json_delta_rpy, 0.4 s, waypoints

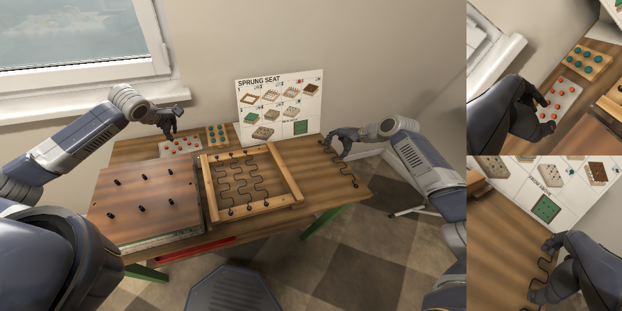R 660 -308 82, 0 0 -100, 90 43 0, 72, tips 15 3 125, 24 90 126, 6 90 125, -10 41 66, -22 39 59. L 529 329 171, 0 0 -100, -99 -14 0, 14, tips 15 -26 124, 15 -67 125, 6 -44 75, -10 -40 66, -21 -39 59. Base. Head 11 50. Camera 109 15 611, 63 13 -77, 19 -98 0

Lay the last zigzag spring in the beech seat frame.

{"right": {"position": {"x": 15.6, "y": -35.3, "z": -23.0}, "rotation": {"roll": -0.2, "pitch": -0.1, "yaw": 0.1}, "thumb": {"thumb_x": 0.0, "thumb_y": 0.2, "thumb_z": 0.0}, "index": {"index_x": 0.0, "index_y": 0.2, "index_z": 0.0}, "middle": {"middle_x": 0.0, "middle_y": 0.2, "middle_z": 0.0}, "ring": {"ring_x": -0.1, "ring_y": 0.2, "ring_z": -0.3}, "little": {"little_x": 0.2, "little_y": 0.0, "little_z": 0.0}}, "left": {"position": {"x": 0.0, "y": 0.0, "z": -0.1}, "thumb": {"thumb_x": 0.0, "thumb_y": 0.1, "thumb_z": 0.1}, "index": {"index_x": 0.1, "index_y": 0.0, "index_z": -0.2}, "middle": {"middle_x": -0.1, "middle_y": 0.0, "middle_z": 0.2}, "ring": {"ring_x": 0.0, "ring_y": -0.1, "ring_z": 0.2}, "little": {"little_x": 0.2, "little_y": 0.0, "little_z": -0.1}}}
